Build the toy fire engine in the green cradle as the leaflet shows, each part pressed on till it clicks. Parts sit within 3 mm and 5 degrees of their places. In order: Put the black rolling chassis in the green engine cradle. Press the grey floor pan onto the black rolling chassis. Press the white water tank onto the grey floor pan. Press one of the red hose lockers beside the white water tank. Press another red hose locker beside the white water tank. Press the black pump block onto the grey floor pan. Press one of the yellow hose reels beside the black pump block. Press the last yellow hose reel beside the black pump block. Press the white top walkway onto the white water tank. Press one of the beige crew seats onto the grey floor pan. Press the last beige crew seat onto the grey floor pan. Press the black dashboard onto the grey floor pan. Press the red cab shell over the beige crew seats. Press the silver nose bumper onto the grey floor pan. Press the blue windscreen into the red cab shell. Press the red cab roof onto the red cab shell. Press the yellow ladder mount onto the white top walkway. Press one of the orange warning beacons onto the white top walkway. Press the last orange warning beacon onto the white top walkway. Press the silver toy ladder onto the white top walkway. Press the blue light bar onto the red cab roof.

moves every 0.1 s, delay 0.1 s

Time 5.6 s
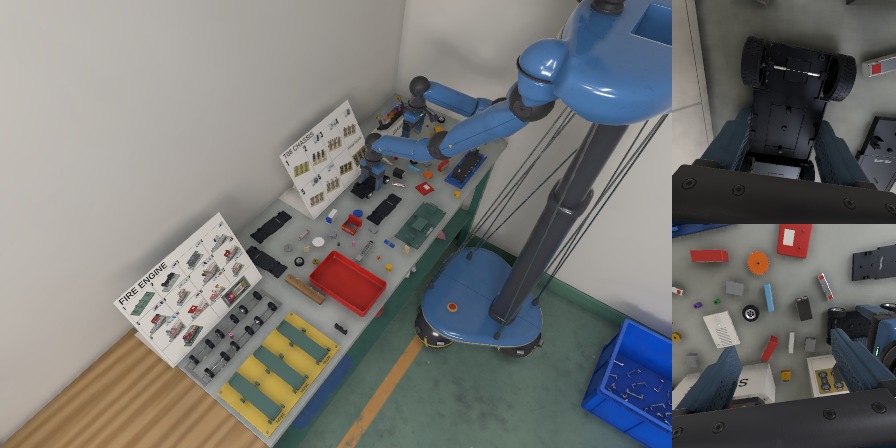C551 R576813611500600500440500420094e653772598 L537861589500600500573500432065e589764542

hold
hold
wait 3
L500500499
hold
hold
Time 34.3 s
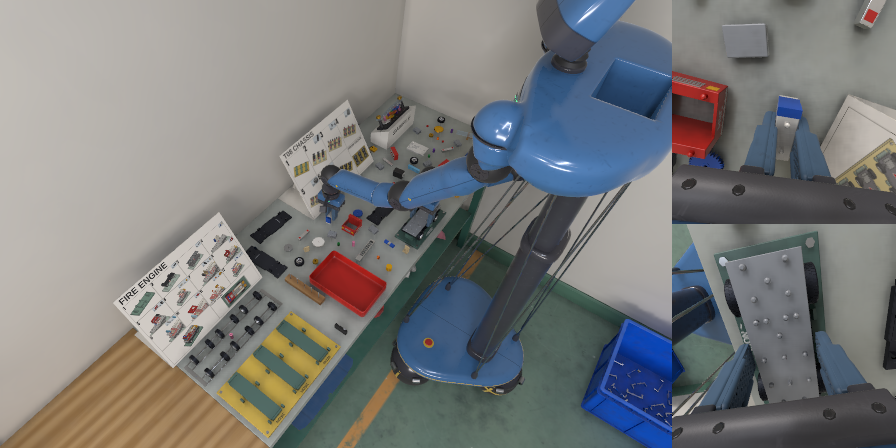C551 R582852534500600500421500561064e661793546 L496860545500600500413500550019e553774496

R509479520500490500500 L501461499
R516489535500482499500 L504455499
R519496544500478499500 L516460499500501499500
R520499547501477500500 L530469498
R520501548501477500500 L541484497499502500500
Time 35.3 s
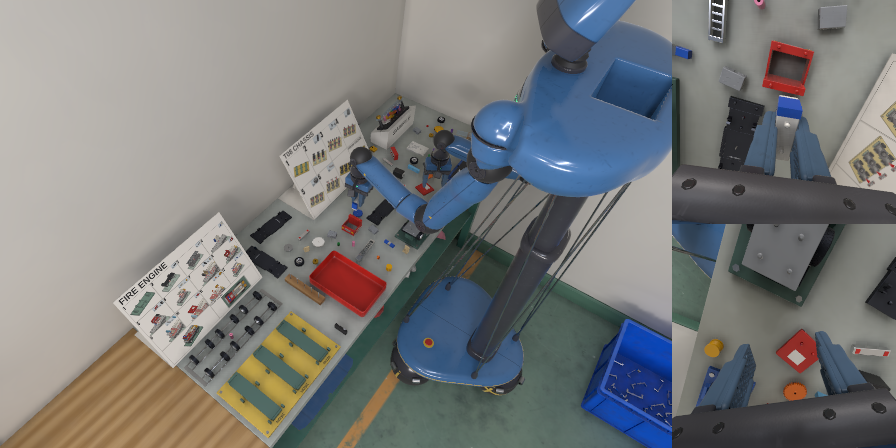C551 R599843575500600499400500498064e671792541 L524837543499600500415499553019e576788482

R519501549501476499500 L551505496500503499500
R520501549501477499500 L551505496
R520501549501477500500 L550505496500502499500
R520501548501477500500 L550505496500502500500
R518502544501477499500 L550505496500502500500
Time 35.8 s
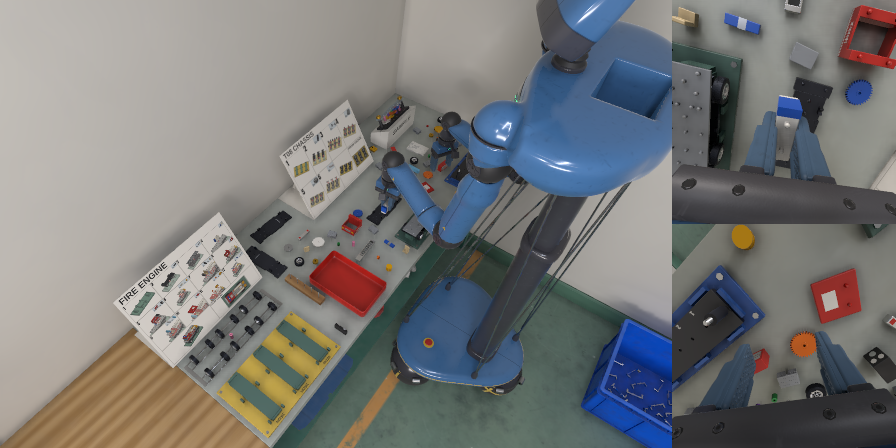C551 R610844601499600499411499455064e663793543 L552839540500600500418500557019e589792471

R516505538501479499500 L549505497500502499500
R510512526501488500500 L547505497500502499500
R505517513501496500500 L543505497500502499500
R502512504 L534504497500502499500
L525502497
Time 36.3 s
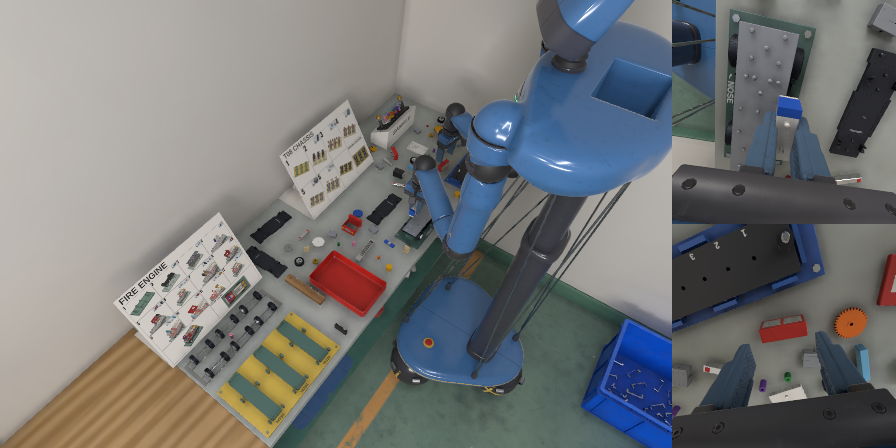C551 R617849618500600499427499432064e658793550 L578842539499600500420499560019e595793461

L514501499
hold
hold
hold
hold
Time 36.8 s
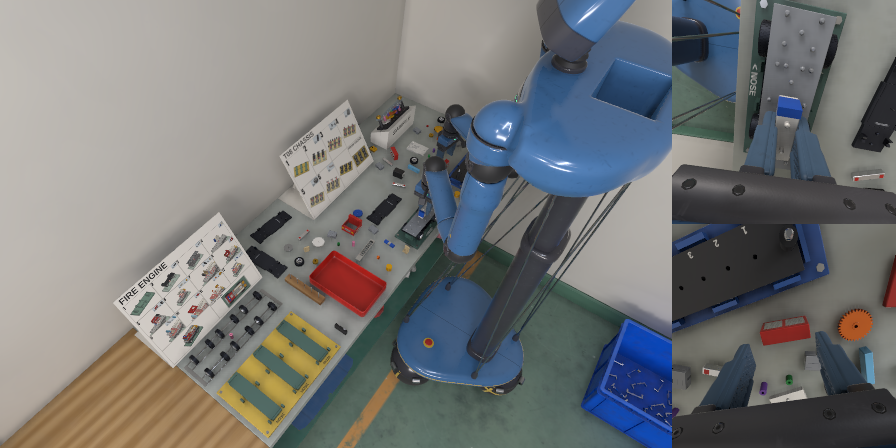C551 R617850618500600500427500431064e658793550 L585843538500600500420500561019e595793459

hold
hold
R499499499 L501500500
hold
R500500500
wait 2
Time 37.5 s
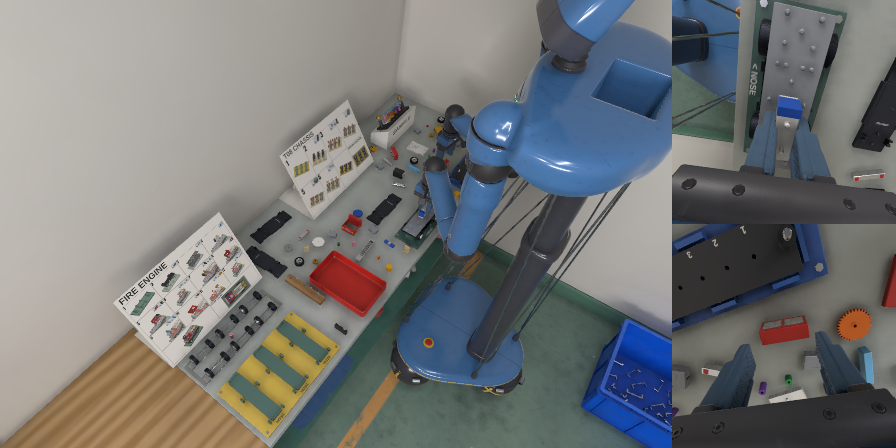C551 R617850618500600500427500431064e658793550 L585843538500600500420500561019e595793459

R500510499 L500502499
R499520498 L500504499
R499521499 L499506499
R500517500501500500460 L499507500
R500511500501500500460 L500507500
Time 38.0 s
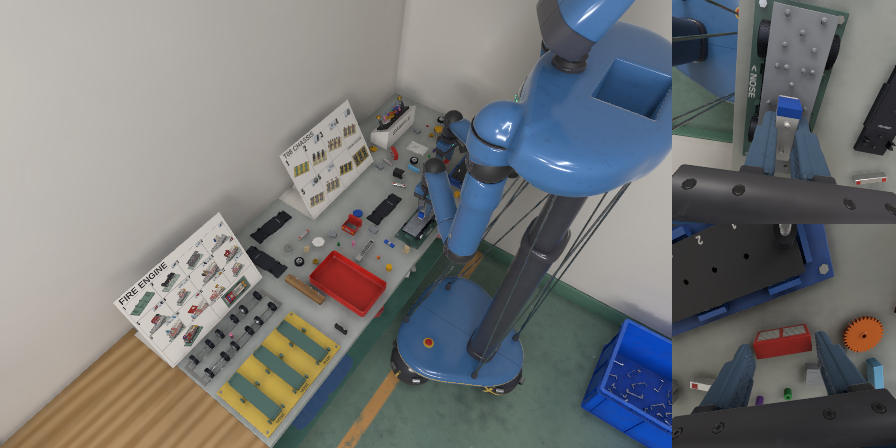C551 R616857617500600500427500431064e658793550 L585845538500600500420500561019e595793459

R500505500500500500460 L501507500
R500501500500500500460 L500507500
R500501500500500500490 L500509499
R500501500500500500490 L500509499
R500501501500500500490
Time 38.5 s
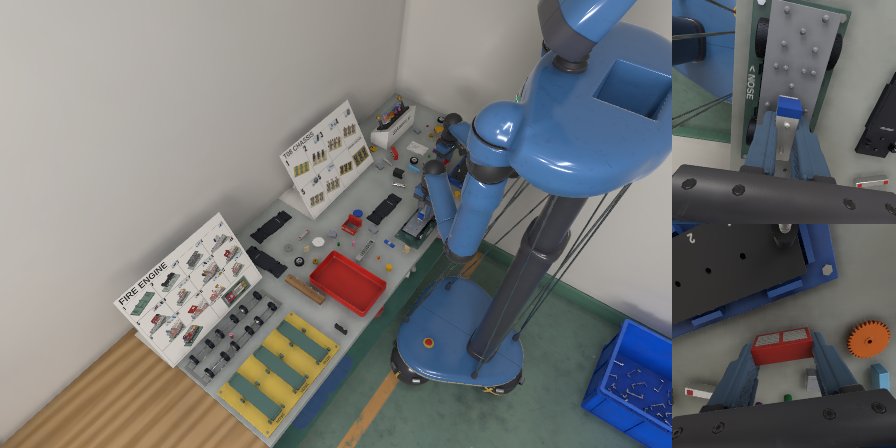C551 R617859617500600500427500431055e658793550 L585846538500600500420500561019e595793459

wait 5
L500504499
L500500499499500500510
L500499499499500500507
L500499500
hold
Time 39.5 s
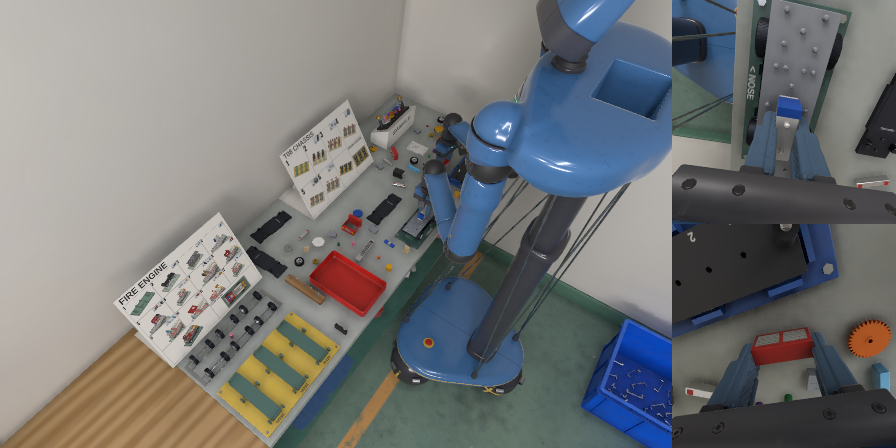C551 R617859617500600500427500431055e658793549 L585846538500600500421500561019e595793459

hold
L500499500
hold
hold
hold
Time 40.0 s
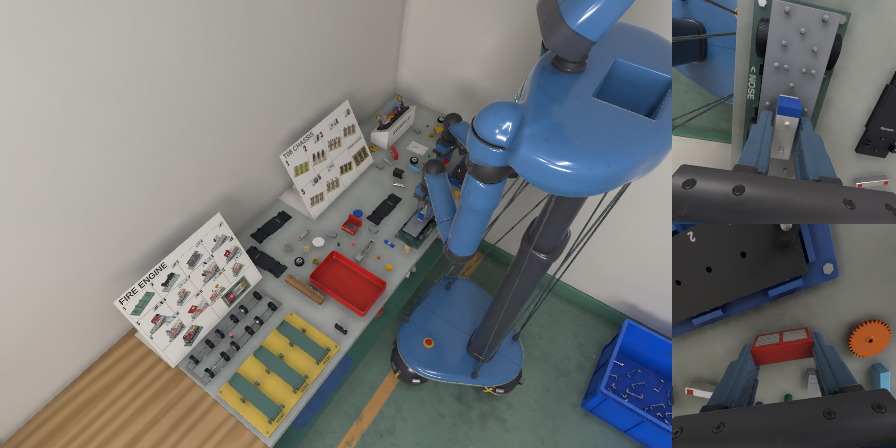C551 R617859617500600500427500431055e658793549 L585846538500600500421500561026e595793459

R500487500 L500486500
R500471499 L498474498500499500503
R499459498 L487475487500495500500
R498454494 L476483474500491500500
R491461481499499500500 L469492466500489500500
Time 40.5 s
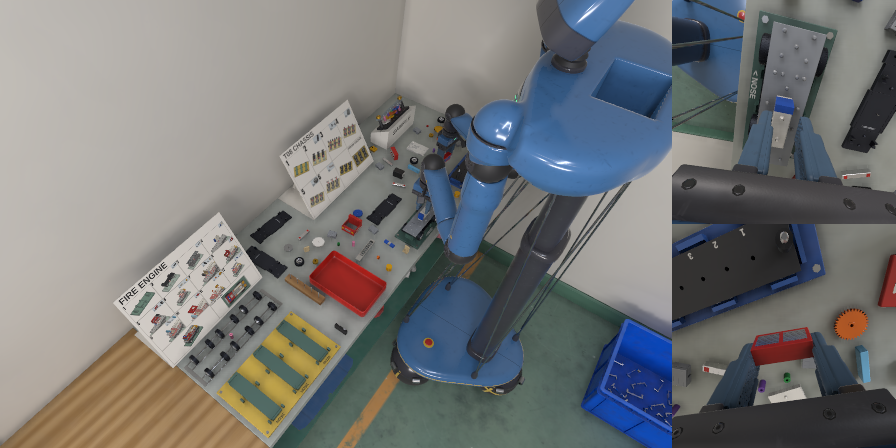C551 R616846617500600501427500431055e658793549 L581837534500600500417500556026e596793458

R484473467499498500500 L466500463500488500500
R479486458500497500500 L464503462500487500500
R478496453499497500500 L464504463500487501500
R477500452499497500500 L465504463499488501500
R477501453499497500500 L465503463499488501500
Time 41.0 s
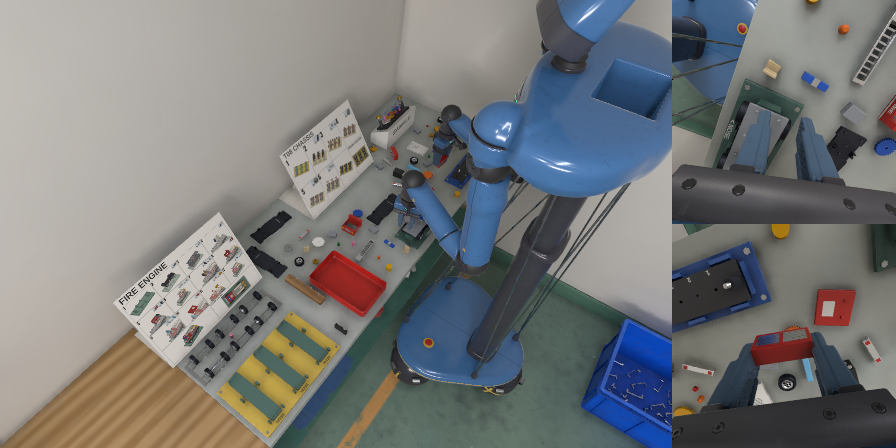C551 R607836597500600500430501428055e663793543 L562837514501600501407500536029e603792447

R477501452499497501500 L464503463500487501500
R477501452499497501500 L464504463500487501500
R477501452499497500500 L464504463499487501500
R477501452499497500500 L464503463499487501500
R477500452499497501500 L465503465499488500500
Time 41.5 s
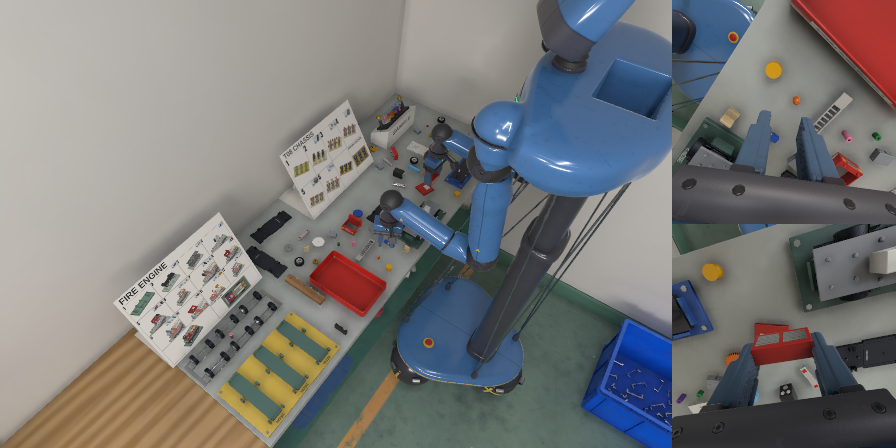C551 R594836571501600501434501424055e667793543 L542839493500600501401500512029e609791450

R477500452499497501500 L468503467499489500500
R477501454499497500500 L474502473499491501500
R479501458499498500500 L481502481499494501500
R484500466499498500500 L490501490
R488500475 L497500497
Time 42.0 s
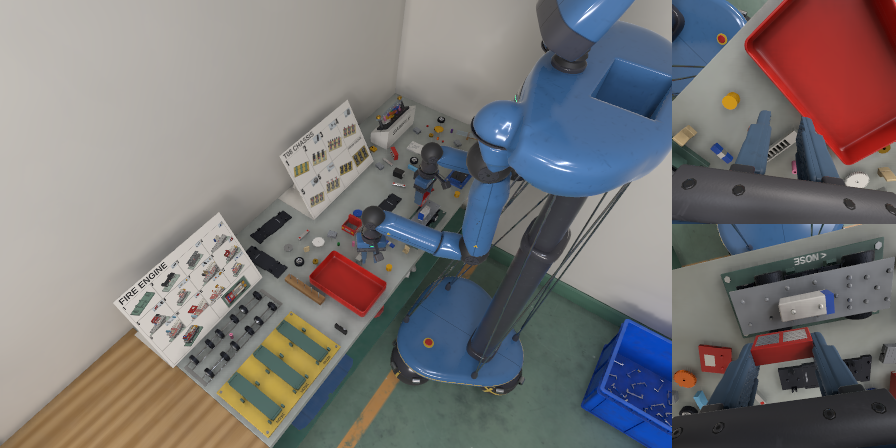C551 R582836547500600500438501421055e661793546 L528840479500600501400500495029e605793457

R493499486
hold
hold
R500500500 L500500500500499500500
hold
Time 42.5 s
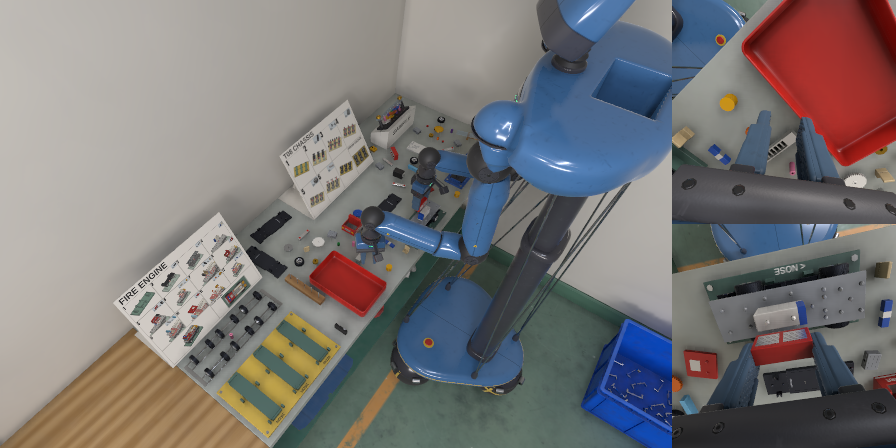C551 R580836542500600500439500421055e658793546 L528840479500600500400500495029e604793457

hold
R500502500
R499506500
R499512500
R500516500
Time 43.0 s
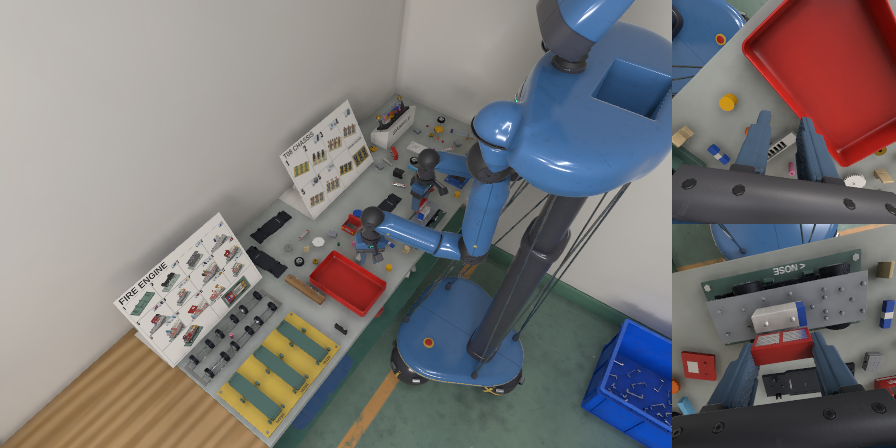C551 R579838541500600500439500421055e658793546 L528840479500600500400500495029e604793458

R501514500
R501510499
R501507499
R500506500
R500506500
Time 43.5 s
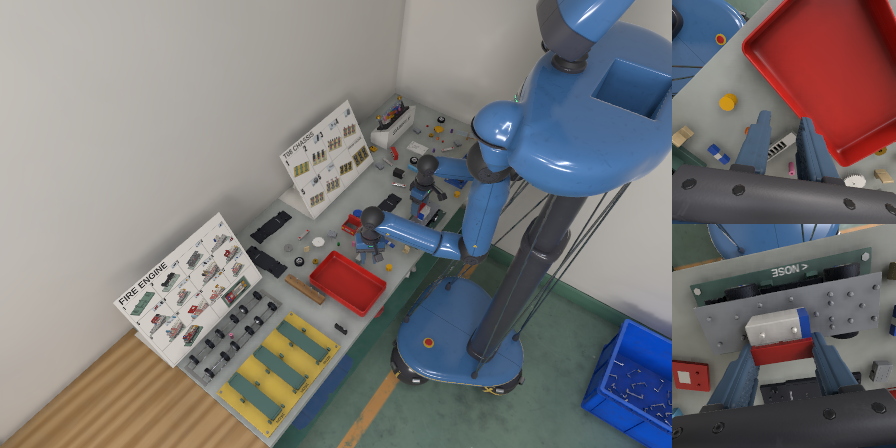C551 R580845541500600500439500421055e659793546 L528840479500600500400500495029e604793458

R500507500
R500507500
R500509500
R500509500
hold
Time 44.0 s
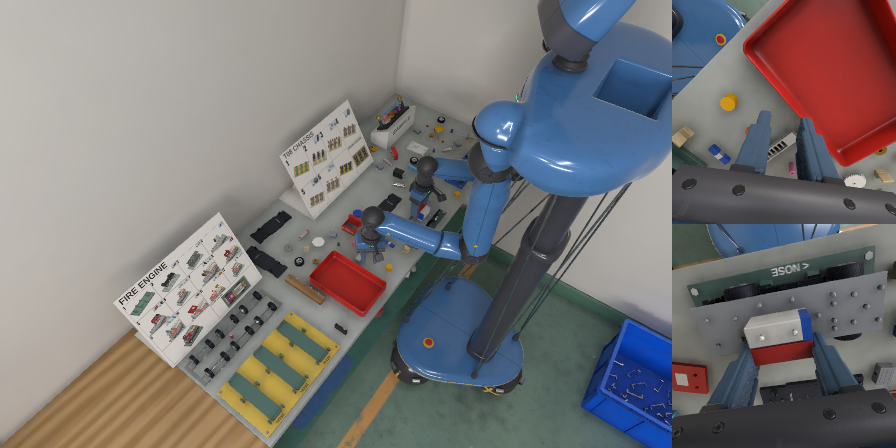C551 R580846541500600500439500421055e659793546 L528840479500600500400500495029e604792458

hold
R501504500
R501500500500500500510
R501499500500500500507
hold
hold
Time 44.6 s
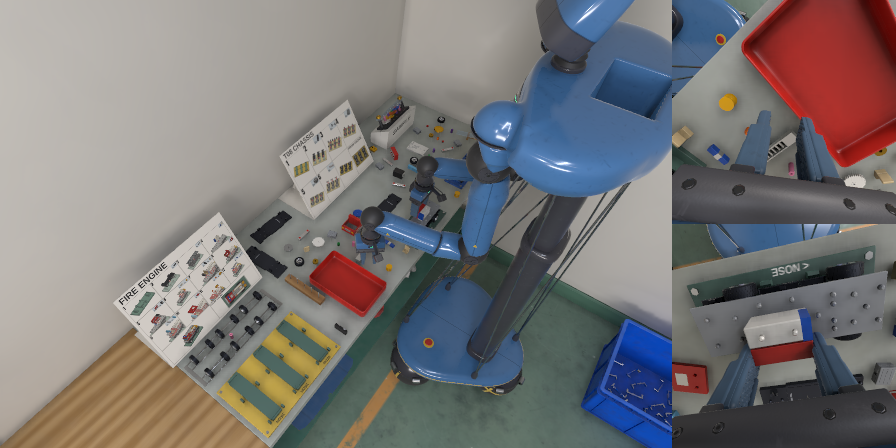C551 R580846541500600500439500421055e659793546 L528840479500600500400500495029e604793457

R500499499
hold
hold
hold
hold
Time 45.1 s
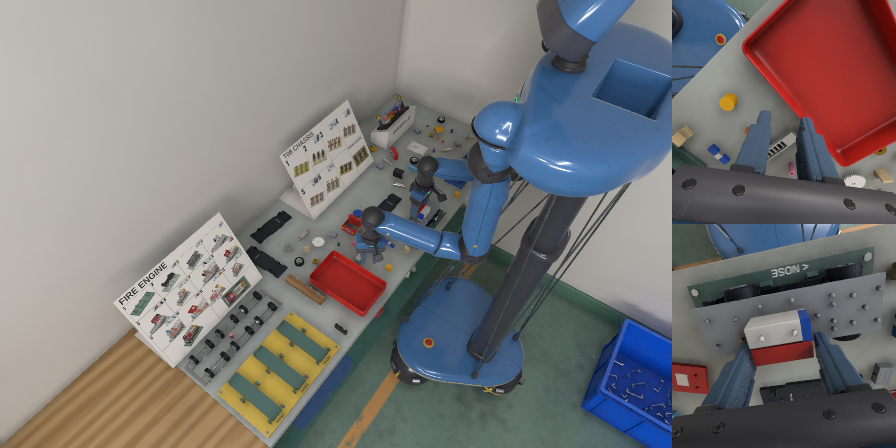C551 R580846541500600500439500421062e659793546 L528840479500600500400500495029e604793457

hold
R500486501
R500474504500499500500
R498476517501495501500
R496484531502491502500
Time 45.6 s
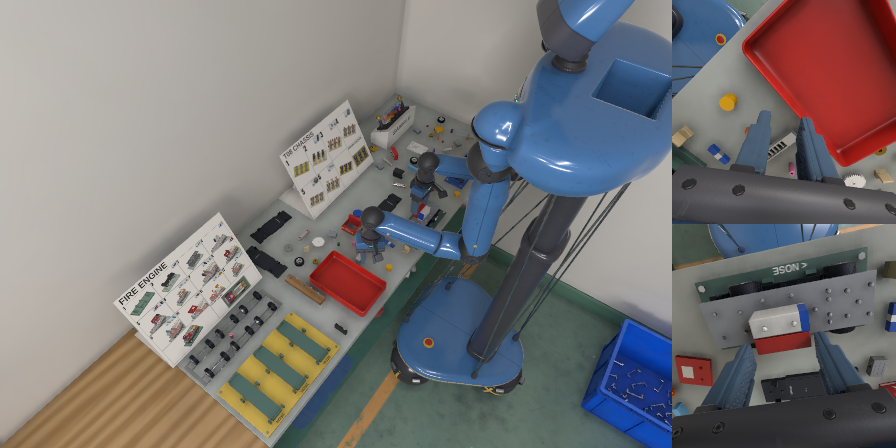C551 R580840542500600500439500420062e659793546 L528840479500600500400500495029e604793458

R494494542502489503500
R493501549502487503500
R493504551502486503500
R494504550502487504500
R494505550502487504500
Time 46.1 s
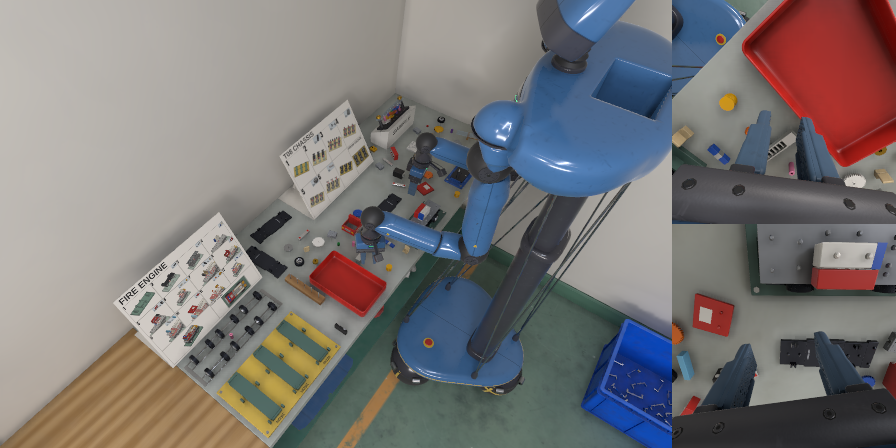C551 R577837565494600502458499409062e656793547 L528840479500600500400500495029e604793458

R493505550503486504500
R493504550503486504500
R493504549502487504500
R493504549501487504500
R493504550501486504500
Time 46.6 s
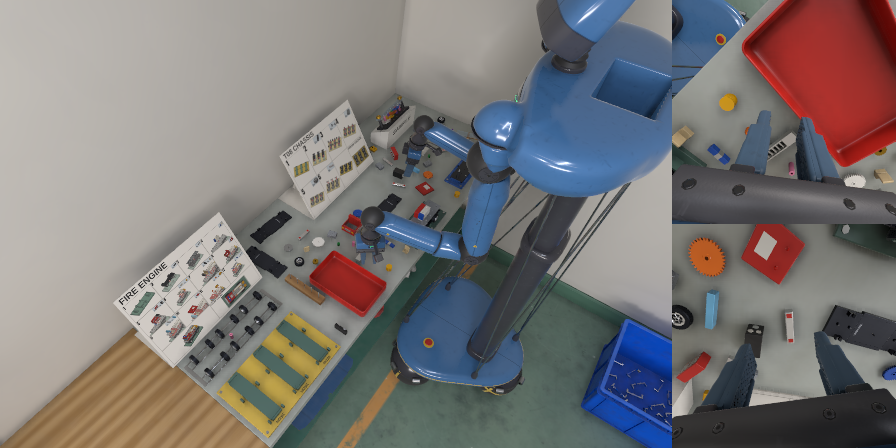C551 R573839592486599502483500401062e650792552 L528840479500600500400500495029e604793457

R493504550501486504500
R493504549501487504500
R493504549500487504500
R494504548500487504500
R494505543500488504500
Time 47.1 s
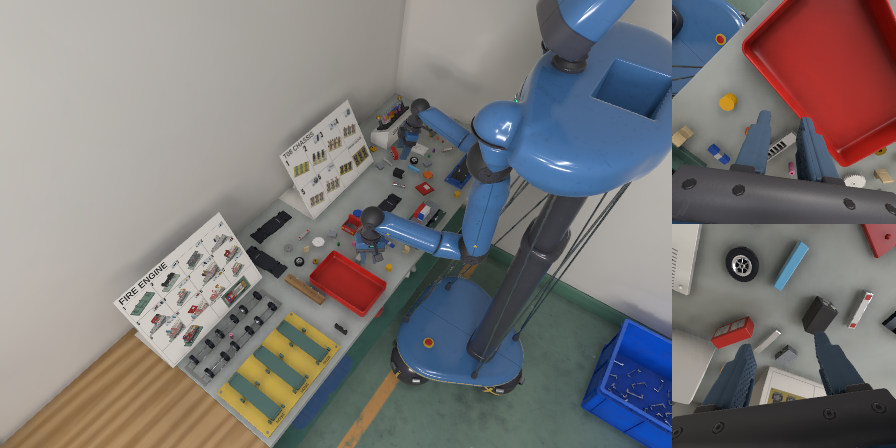C551 R569842620479598497509499400062e639788566 L528840479500600500400500495029e604793457

R495508535500489503500
R497513522501493502500
R499516510
R500511502
hold
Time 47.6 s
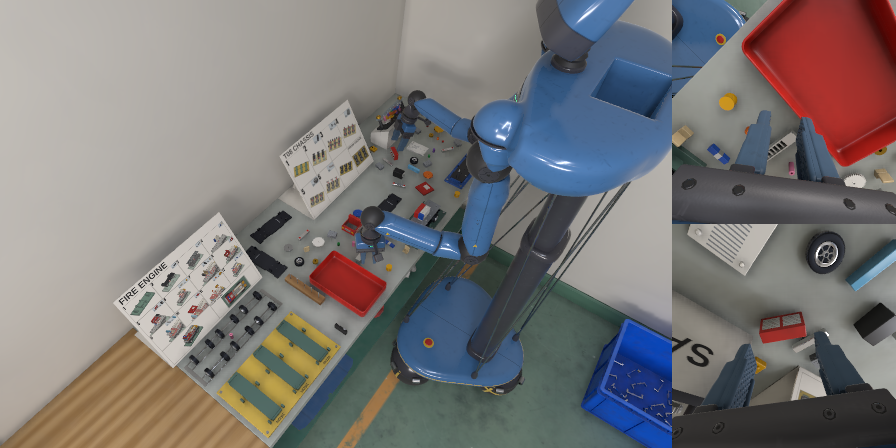C551 R567848636475597493525500403062e633783579 L528840479500600500400500495029e604793458

hold
R500500500
R500502500
R499512500
R499521500
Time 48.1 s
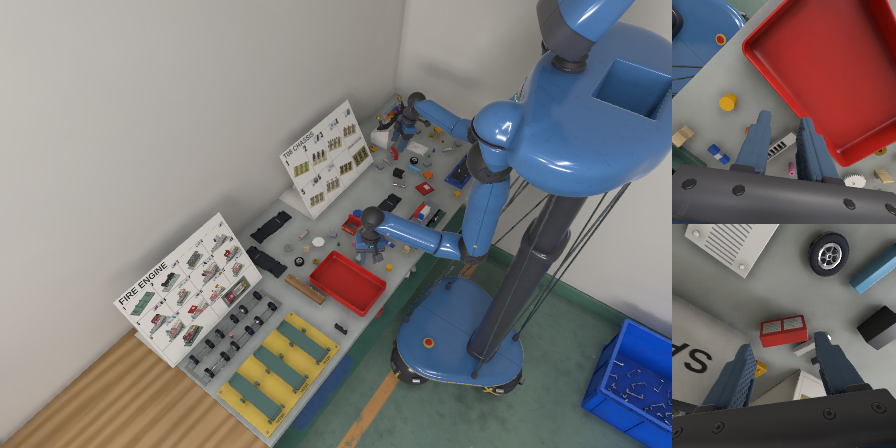C551 R567849636475597494525500403062e633783579 L528840479500600500400500495029e604793457

R499522500
R499519500500499500460
R500512499500499500460
R500505500500500500460
hold
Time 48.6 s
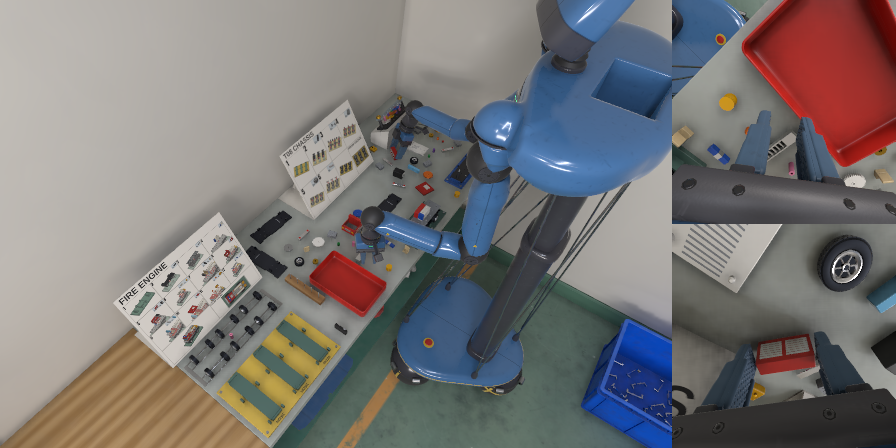C551 R567859636475597493526500403062e631781581 L528840479500600500400500495029e604793458

hold
R500499500500500500490
R500499500500500500490
R500500500500500500490
hold
hold
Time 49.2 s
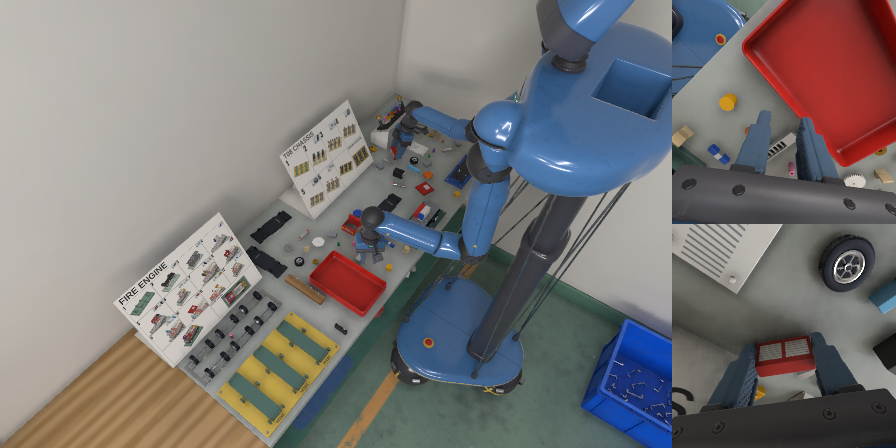C551 R567860636475597493525500403055e631781581 L528840479500600500400500495029e604793458

hold
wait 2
R500485500
R500471499
R501461499
R501456496
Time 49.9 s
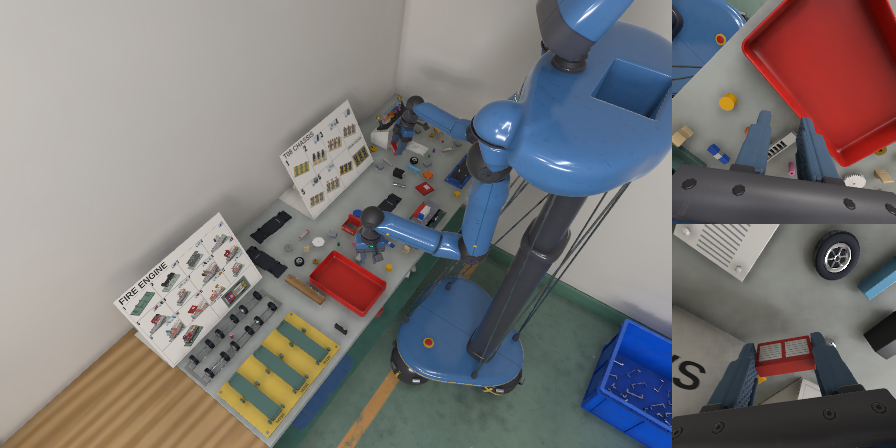C551 R567851636475597494525500403055e632782580 L528840479500600500400500495029e604793458

R501457486500503500500
R501465472499507500500
R501479460499510500500
R501491452499511500500
R501496449499511500500
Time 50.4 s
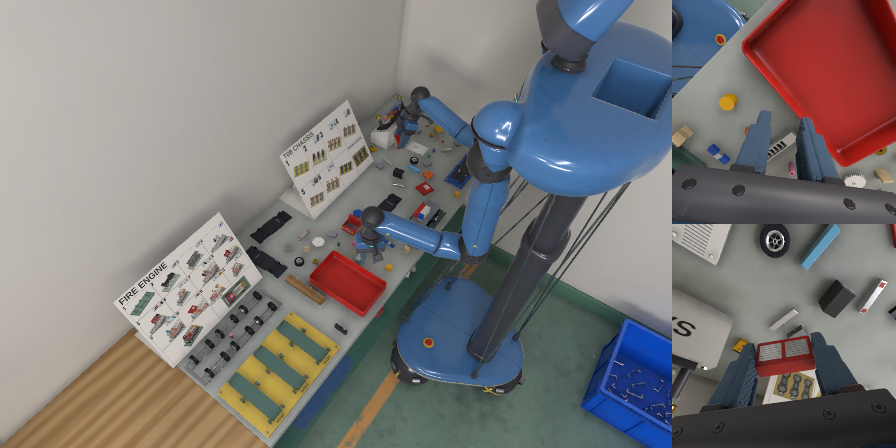C551 R567833622474596497514500401055e637787570 L528840479500600500400500495029e604793458

R501497449500511500500
R502498450500512500500
R502498451499512500500
R501498450499511500500
R501498450499511500500
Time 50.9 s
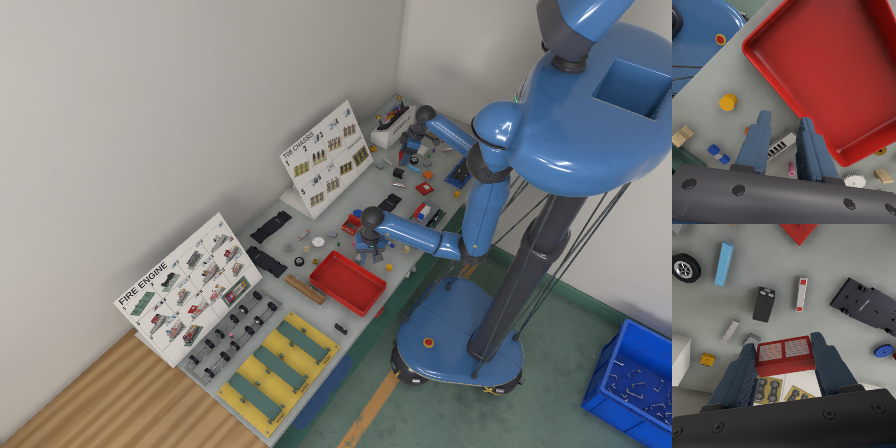C551 R568832594474597503491500400055e649792554 L528840479500600500400500495029e604793458

R501497450499512500500
R502497450499512500500
R502498451500511500500
R501498450500511500500
R501497450499512500500
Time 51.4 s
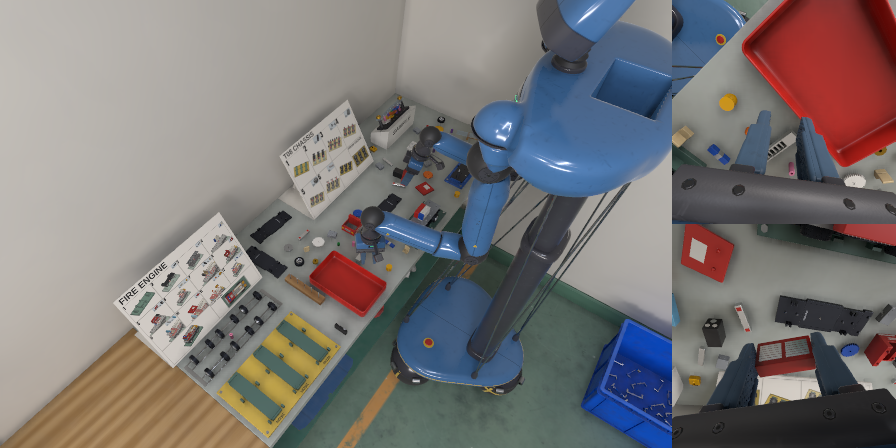C551 R568830567475596509469501405055e658793547 L528840479500600500400500495029e604793458

R501497451499512500500
R502498451499511500500
R501497450499511500500
R501497452499511500500
R501498456499510500500
